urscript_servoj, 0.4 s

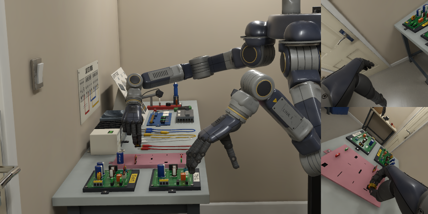R joints 51 77 -93 60 117 -70 -79, 544 -265 873, 0 0 -100, 18 98 0, 8, tips 15 35 124, 24 57 125, 7 57 125, -10 42 56, -22 42 51. L joints 83 37 -43 110 47 -98 -15, 402 430 956, 0 0 -100, -100 0 0, 96, tips 15 12 123, 21 -106 124, 4 -106 125, -13 -107 122, -28 -104 102. Torso joints 573. Base. Camera 692 1740 1339, -12 -98 -17, -99 13 -3
servoj([0.8953, 1.3424, -1.6314, 1.0507, 2.0444, -1.2254, -1.3867]) # right
rq_move(235) # right
set_thumb([0.015, 0.035, 0.124]) # right
set_index([0.024, 0.057, 0.125]) # right
set_middle([0.007, 0.057, 0.125]) # right
set_ring([-0.010, 0.042, 0.056]) # right
set_little([-0.022, 0.042, 0.051]) # right
servoj([1.4430, 0.6522, -0.7482, 1.9115, 0.8222, -1.7090, -0.2673]) # left
rq_move(0) # left
set_thumb([0.015, 0.012, 0.123]) # left
set_index([0.021, -0.106, 0.124]) # left
set_middle([0.004, -0.106, 0.125]) # left
set_ring([-0.013, -0.107, 0.122]) # left
set_little([-0.028, -0.104, 0.102]) # left
set_torso([0.573])
set_base([0.000, 0.000, 0.0000])

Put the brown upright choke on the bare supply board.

servoj([0.9486, 1.4176, -1.6855, 1.3080, 2.0080, -1.0056, -1.0113]) # right
rq_move(255) # right
set_thumb([0.016, 0.045, 0.120]) # right
set_index([0.023, 0.052, 0.123]) # right
set_middle([0.006, 0.052, 0.122]) # right
set_ring([-0.010, 0.042, 0.057]) # right
servoj([1.4421, 0.6542, -0.7474, 1.9114, 0.8233, -1.7100, -0.2659]) # left
set_base([0.000, 0.000, 0.0001])
